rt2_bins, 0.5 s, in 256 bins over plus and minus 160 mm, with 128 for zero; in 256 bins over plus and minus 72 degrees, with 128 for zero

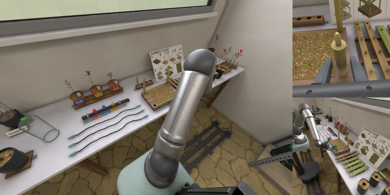R 381 -461 101, 83 -1 -55, -1 -100 0, 35. Base. Camera 0 108 660, 58 -36 -73, -53 -85 0

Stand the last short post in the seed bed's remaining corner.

0 112 129 137 128 128 128 173 128 128 128
